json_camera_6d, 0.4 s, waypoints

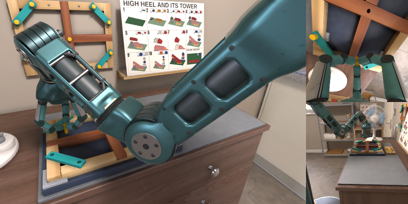R -236 71 515, -4 89 45, 28 44 -86, 9, tips 0 -13 135, 11 7 136, -12 7 136. Base. Camera 386, 3 -90 -44
{"arm": {"position": [-0.236, 0.071, 0.515], "rotation": [0.961, -0.090, 0.263, 0.275, 0.438, -0.856], "gripper": 0.009, "thumb": [0.000, -0.013, 0.135], "index": [0.011, 0.007, 0.136], "middle": [-0.012, 0.007, 0.136]}, "base": [0.000, 0.000, 0.000]}

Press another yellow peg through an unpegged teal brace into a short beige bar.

{"arm": {"position": [-0.249, 0.105, 0.465], "rotation": [0.957, -0.100, 0.272, 0.288, 0.428, -0.857], "gripper": 0.007, "thumb": [0.000, 0.005, 0.120], "index": [-0.014, -0.007, 0.110], "middle": [0.013, -0.007, 0.110]}, "base": [0.000, 0.000, 0.000]}
